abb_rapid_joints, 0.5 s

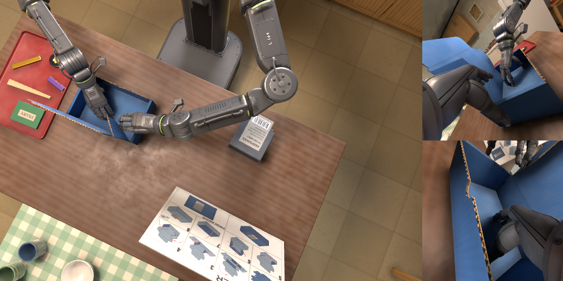R joints 68 48 -86 106 61 -45 17, 516 -109 13, 2 1 -100, 69 72 2, 81, tips 13 -9 103, 18 89 104, 3 89 105, -11 90 102, -23 87 86. L joints 76 46 -89 96 126 -30 -53, 535 48 104, 12 -42 -90, -25 87 -43, 81, tips 12 11 103, 19 -88 105, 3 -89 105, -10 -88 103, -23 -87 86. Torso joints 659. Base. Camera 608 341 1047, -12 -5 -99, -41 91 1
T_ROB_R: MoveAbsJ [68.0,48.3,-86.0,105.9,61.3,-44.9,17.1], vmax, fine, tool0;
T_ROB_R: g_MoveTo 80.6;
T_ROB_R: Set_thumb [12.7,-8.7,102.6];
T_ROB_R: Set_index [17.6,88.8,104.3];
T_ROB_R: Set_middle [3.2,89.5,104.6];
T_ROB_R: Set_ring [-10.9,90.1,102.4];
T_ROB_R: Set_little [-23.3,86.7,86.4];
T_ROB_L: MoveAbsJ [76.3,46.1,-88.7,95.8,125.6,-30.0,-53.3], vmax, fine, tool0;
T_ROB_L: g_MoveTo 80.6;
T_ROB_L: Set_thumb [12.2,10.8,103.1];
T_ROB_L: Set_index [18.9,-87.8,104.7];
T_ROB_L: Set_middle [3.1,-89.1,104.8];
T_ROB_L: Set_ring [-10.4,-87.7,102.9];
T_ROB_L: Set_little [-23.1,-87.3,86.0];
Set_torso [658.6];
Set_base [0.0,0.0,0.0];

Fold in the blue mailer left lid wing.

T_ROB_R: MoveAbsJ [67.4,47.5,-86.7,104.5,61.7,-45.1,16.7], vmax, fine, tool0;
T_ROB_R: Set_thumb [16.7,-6.5,103.6];
T_ROB_R: Set_index [17.6,88.8,104.5];
T_ROB_R: Set_middle [2.4,85.7,107.1];
T_ROB_R: Set_ring [-10.9,89.5,102.5];
T_ROB_R: Set_little [-23.6,87.1,86.2];
T_ROB_L: MoveAbsJ [81.8,37.7,-92.4,87.5,121.3,-33.5,-46.4], vmax, fine, tool0;
T_ROB_L: Set_thumb [12.3,10.4,103.0];
T_ROB_L: Set_index [18.4,-89.5,104.0];
T_ROB_L: Set_middle [3.2,-89.2,104.7];
T_ROB_L: Set_ring [-10.1,-90.0,102.4];
T_ROB_L: Set_little [-23.5,-87.9,85.6];
Set_torso [657.7];
Set_base [0.1,-0.1,0.0];
